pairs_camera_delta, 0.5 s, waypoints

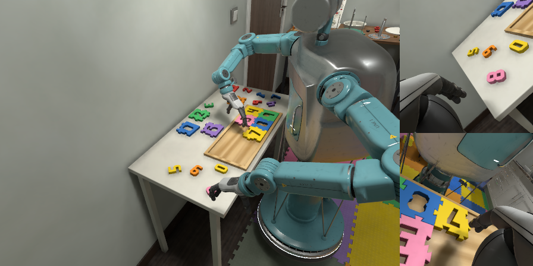R 182 -73 1227, 8 79 60, 52 48 -70, 96, tips 16 -21 118, 21 114 121, 4 115 120. L 101 223 788, 7 80 60, 84 28 -46, 96, tips 15 12 123, 21 -106 124, 4 -106 125. Base. Camera 766, -7 -79 -61

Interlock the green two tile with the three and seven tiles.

R: position x=-105 y=-42 z=+67 rotation rx=+1.9 ry=+28.3 rz=+22.3 thumb thumb_x=+0 thumb_y=+0 thumb_z=+0 index index_x=+0 index_y=+4 index_z=-3 middle middle_x=+0 middle_y=+0 middle_z=+0 | L: position x=+0 y=+0 z=+0 rotation rx=+0.1 ry=-0.2 rz=-0.4 | base forward=+0 left=+0 turn_left=+0.0
